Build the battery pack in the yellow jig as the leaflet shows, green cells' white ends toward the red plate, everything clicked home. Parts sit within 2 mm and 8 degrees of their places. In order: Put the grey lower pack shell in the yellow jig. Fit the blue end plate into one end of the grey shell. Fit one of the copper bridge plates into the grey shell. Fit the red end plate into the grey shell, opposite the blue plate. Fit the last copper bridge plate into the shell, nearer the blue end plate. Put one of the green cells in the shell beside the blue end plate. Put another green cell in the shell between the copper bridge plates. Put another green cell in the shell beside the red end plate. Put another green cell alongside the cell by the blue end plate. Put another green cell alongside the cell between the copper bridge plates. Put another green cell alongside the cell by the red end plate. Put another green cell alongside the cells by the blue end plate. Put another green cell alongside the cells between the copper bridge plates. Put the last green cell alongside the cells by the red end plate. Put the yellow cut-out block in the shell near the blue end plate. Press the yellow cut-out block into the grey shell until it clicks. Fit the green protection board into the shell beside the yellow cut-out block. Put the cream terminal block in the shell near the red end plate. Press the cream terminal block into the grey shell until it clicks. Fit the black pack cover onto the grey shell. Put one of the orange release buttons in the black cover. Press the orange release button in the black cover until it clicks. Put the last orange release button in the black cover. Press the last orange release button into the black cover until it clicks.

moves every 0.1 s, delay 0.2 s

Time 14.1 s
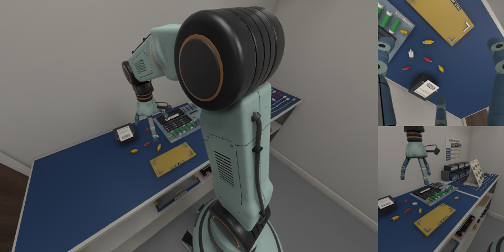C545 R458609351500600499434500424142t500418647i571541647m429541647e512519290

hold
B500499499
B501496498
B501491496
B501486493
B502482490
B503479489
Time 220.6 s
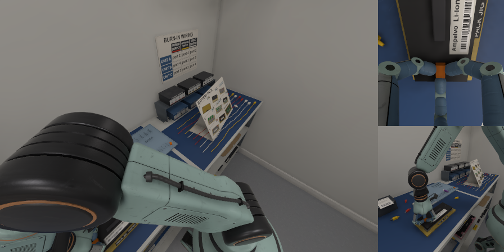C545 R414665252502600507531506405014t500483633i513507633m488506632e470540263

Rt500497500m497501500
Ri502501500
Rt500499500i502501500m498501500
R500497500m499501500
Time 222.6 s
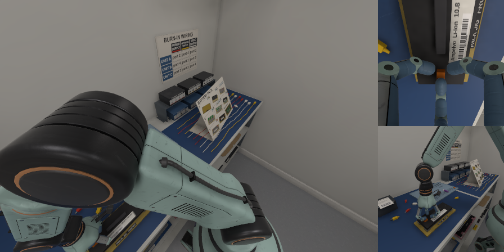C545 R417662256499600500533500405022t500482633i516509633m482510635e474535268

hold
Rm501500499
R502499504t500498500i502501500m499501500
R505496510500501500500
R510494522500505500500
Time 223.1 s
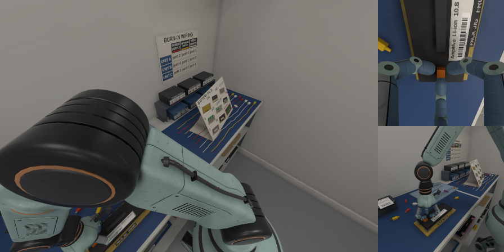C545 R417661256499600500533500405021t500482633i516509633m484509633e475535268

R517494537500512500500
R522496549500520500500
R525497556500527500500
R526498558500531499500
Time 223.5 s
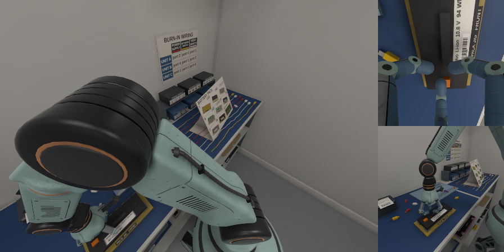C545 R422659266499600500524500403025t500480633i518510633m483510633e479532273

R527498560500533499500
R527499560500533499500
R527499560500533499500
R526499560501532499500
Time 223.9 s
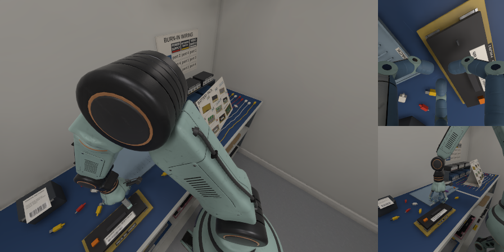C545 R433658291499600499480499402025t500480633i518510633m483510633e487528283

R527500559501532499500
R527501560501533500500
R527501560501533500500
R527502560501533499500
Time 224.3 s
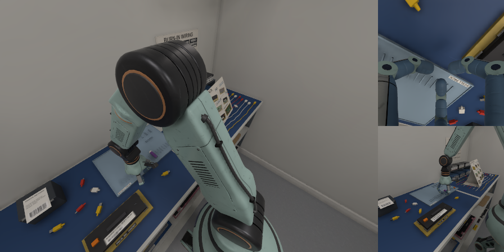C545 R444658317500600499436499423025t500480633i518510633m483510633e492528293

R527502560501533499500
R527503560501533499500
R527505560501533499500
R526508557501529499500
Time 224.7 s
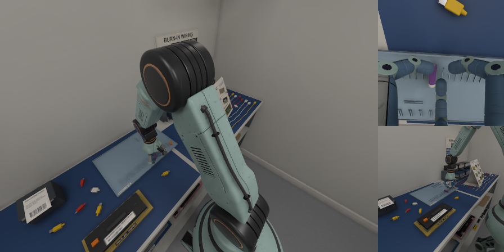C545 R455658343499600499407499464025t500480633i518510633m483510633e496530304

R524510553501523500500
R518511541501515500500
R510512524501507500500
R505510512
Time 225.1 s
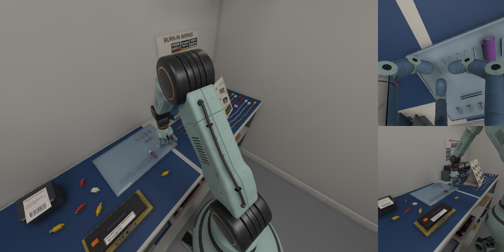C545 R467661368500600499400500507025t500480633i518510633m483510633e499537317

hold
hold
hold
R500505499500500499500
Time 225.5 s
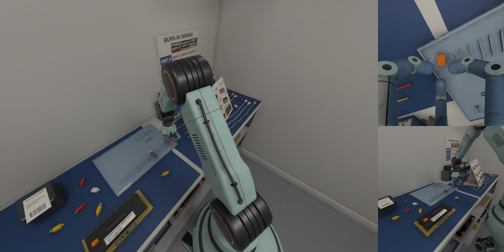C545 R469665375499600500401499513025t500480633i518510633m483510633e499540322

R499510499
R499514500
R500514500
R500513499
